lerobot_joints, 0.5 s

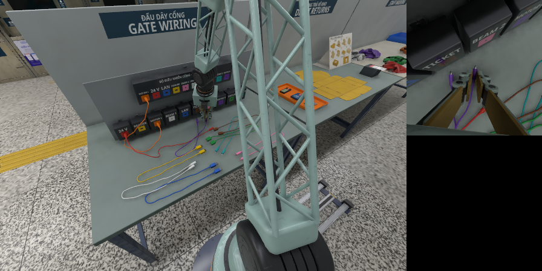R joints 15 32 122 -33 12 53, 716 -220 28, 23 -18 -96, -60 -80 0, 10. Torso joints 18. Base. Head -29 44. Camera 52 170 630, 62 -35 -70, -48 -88 0
{"j1.pos": 14.8, "j2.pos": 31.8, "j3.pos": 122.2, "j4.pos": -32.7, "j5.pos": 12.0, "j6.pos": 53.4, "grip.pos": 6, "t1.pos": 17.6, "forward.pos": 0.0, "left.pos": 0.0, "turn_left.pos": 0.0, "pan.pos": -28.9, "tilt.pos": 44.5}

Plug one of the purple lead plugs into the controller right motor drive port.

{"j1.pos": 17.7, "j2.pos": 25.2, "j3.pos": 119.5, "j4.pos": -11.6, "j5.pos": 19.1, "j6.pos": 23.0, "grip.pos": 0, "t1.pos": 17.7, "forward.pos": 0.0, "left.pos": 0.0, "turn_left.pos": 0.0, "pan.pos": -29.0, "tilt.pos": 44.5}
